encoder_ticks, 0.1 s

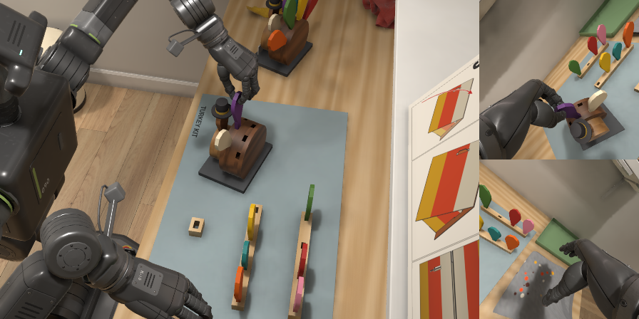R joints 122 65 -72 110 -94 97 -136, 465 -302 292, 0 0 -100, 100 0 0, 96, tips 15 -12 123, 21 106 124, 4 106 125, -13 107 122, -28 104 102. L joints 147 60 -110 116 96 -69 38, 471 222 247, 3 1 -100, -95 32 -2, 6, tips 15 -38 125, 20 -59 125, 4 -58 126, -10 -40 66, -21 -39 60. Torso joints 184. Base. Camera 634 -600 1073, -12 61 -78, 98 19 0
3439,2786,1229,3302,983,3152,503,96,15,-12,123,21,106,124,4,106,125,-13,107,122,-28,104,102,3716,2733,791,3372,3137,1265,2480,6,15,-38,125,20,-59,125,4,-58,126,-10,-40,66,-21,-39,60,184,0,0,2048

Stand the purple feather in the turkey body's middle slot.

3439,2786,1229,3302,983,3152,503,96,15,-12,123,21,106,124,4,106,125,-13,107,122,-28,104,102,3697,2744,784,3392,3111,1282,2494,0,14,-41,124,20,-57,125,4,-57,125,-10,-40,67,-21,-39,60,184,0,0,2048
